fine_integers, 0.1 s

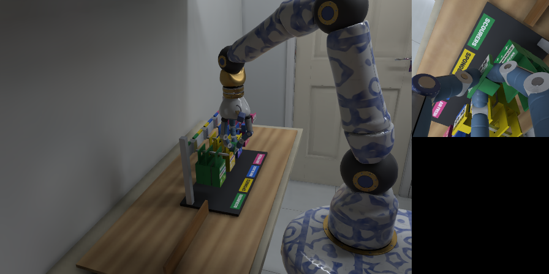R 407 -148 229, -3 4 -100, 100 0 -2, 8, tips 0 -8 145, 13 7 146, -12 7 146. Base. Camera 124 694 673, 37 -83 -42, -92 -38 -7
40734,-14762,22899,-21855,-21917,-170,801,0,-751,14452,1273,679,14596,-1242,664,14585,0,0,0

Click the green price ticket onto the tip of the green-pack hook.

41934,-14653,22179,-21663,-22106,-163,4018,0,2139,12254,-2820,-1443,10694,2825,-1496,10698,1,7,0
